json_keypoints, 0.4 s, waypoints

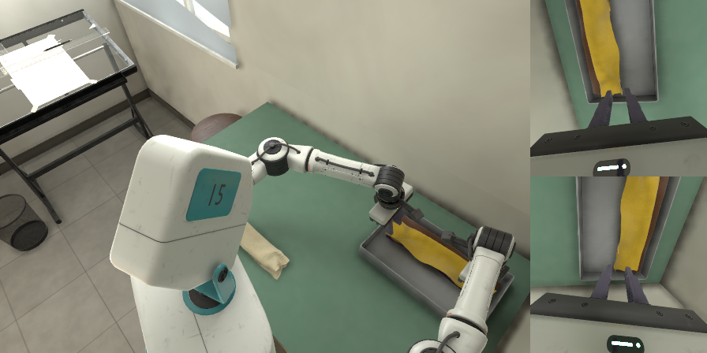R 699 -182 122, 28 -4 -96, 92 28 26, 29. L 627 57 117, 28 -2 -96, -92 -28 -26, 30. Base. Camera 94 -299 1025, 23 61 -76, 90 -44 -7
{"right": {"points": [664.7, -177.5, 236.8, 675.9, -188.8, 115.4, 721.6, -175.2, 128.3]}, "left": {"points": [593.5, 60.3, 232.2, 603.9, 50.6, 110.5, 649.9, 64.3, 123.5]}, "base": [0.0, 0.0, 0.000]}

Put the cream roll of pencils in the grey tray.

{"right": {"points": [648.2, -148.3, 241.4, 653.4, -159.8, 119.3, 702.2, -144.9, 131.2]}, "left": {"points": [577.9, 83.2, 240.0, 581.5, 73.8, 117.5, 630.7, 88.8, 129.2]}, "base": [0.1, 0.1, 0.000]}
